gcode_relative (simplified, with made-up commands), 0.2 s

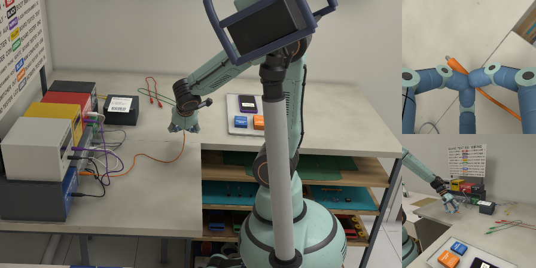R 310 -155 917, 21 -56 -80, -29 75 -60, 1, tips 0 -8 130, 9 2 133, -8 2 133. Base. Camera -117 1117 1683, 24 -83 -51, -95 -31 6

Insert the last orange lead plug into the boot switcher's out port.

G91 G1 X13.1 Y42.6 Z-3.1 A-1.3 B0.3 C13.4 S0.0
